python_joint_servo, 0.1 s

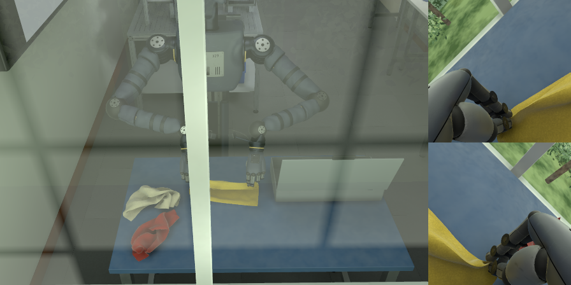R joints 61 30 -88 105 27 -71 73, 523 -47 83, 0 0 -100, 99 17 0, 0, tips 15 38 124, 24 48 125, 5 48 125, -10 43 56, -22 42 51. L joints 47 49 -71 112 27 -67 62, 517 179 85, 0 0 -100, -100 9 0, 0, tips 16 -40 125, 23 -49 125, 7 -47 125, -10 -43 56, -22 -42 51. Torso joints 762. Base. Camera 1815 107 1272, -80 -4 -60, -4 100 -2
right.servo_j([1.061, 0.526, -1.533, 1.826, 0.474, -1.237, 1.280])
right.gripper.move(0.000)
right.move_thumb(0.015, 0.038, 0.124)
right.move_index(0.024, 0.048, 0.125)
right.move_middle(0.005, 0.048, 0.125)
right.move_ring(-0.010, 0.043, 0.056)
right.move_little(-0.022, 0.042, 0.051)
left.servo_j([0.821, 0.853, -1.243, 1.959, 0.471, -1.161, 1.088])
left.gripper.move(0.000)
left.move_thumb(0.016, -0.040, 0.125)
left.move_index(0.023, -0.049, 0.125)
left.move_middle(0.007, -0.047, 0.125)
left.move_ring(-0.010, -0.043, 0.056)
left.move_little(-0.022, -0.042, 0.051)
torso.move(0.762)
base.move(0.000, 0.000, 0.000)

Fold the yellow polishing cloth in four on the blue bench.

right.servo_j([1.095, 0.534, -1.504, 1.847, 0.522, -1.273, 1.260])
right.move_thumb(0.019, 0.067, 0.111)
right.move_index(0.019, 0.035, 0.119)
right.move_middle(0.005, 0.037, 0.118)
right.move_ring(-0.010, 0.042, 0.056)
right.move_little(-0.021, 0.041, 0.051)
left.servo_j([0.853, 0.858, -1.218, 1.986, 0.513, -1.211, 1.082])
left.move_thumb(0.018, -0.070, 0.110)
left.move_index(0.019, -0.033, 0.118)
left.move_middle(0.004, -0.033, 0.116)
left.move_ring(-0.011, -0.043, 0.055)
left.move_little(-0.021, -0.041, 0.051)
